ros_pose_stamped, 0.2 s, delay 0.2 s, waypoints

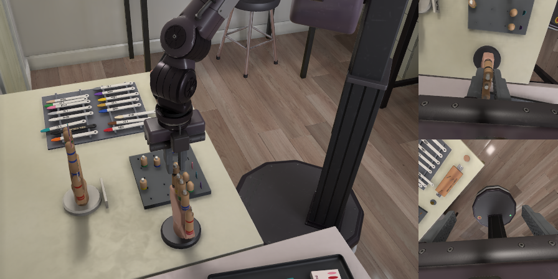R 442 37 1143, 0 0 -100, 0 -100 0, 110. L 217 641 960, 0 0 -100, -74 -67 0, 15. Base. Camera -82 1253 1626, 26 -71 -66, -93 -37 3
right_pose: {position: {x: 0.4422, y: 0.0367, z: 1.1435}, orientation: {x: 1.000, y: 0.000, z: -0.001, w: 0.001}}
right_gripper: {position: 0.1100}
left_pose: {position: {x: 0.2167, y: 0.6415, z: 0.9603}, orientation: {x: 0.913, y: -0.408, z: 0.000, w: 0.000}}
left_gripper: {position: 0.0154}
base: {forward: 0.0000, left: 0.0000, turn_left: 0.000}

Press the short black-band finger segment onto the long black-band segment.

right_pose: {position: {x: 0.4420, y: 0.0361, z: 1.1436}, orientation: {x: 1.000, y: 0.000, z: 0.000, w: 0.000}}
left_pose: {position: {x: 0.2165, y: 0.6410, z: 0.9437}, orientation: {x: 0.915, y: -0.404, z: 0.001, w: 0.003}}
left_gripper: {position: 0.0004}
base: {forward: -0.0005, left: -0.0001, turn_left: 0.001}
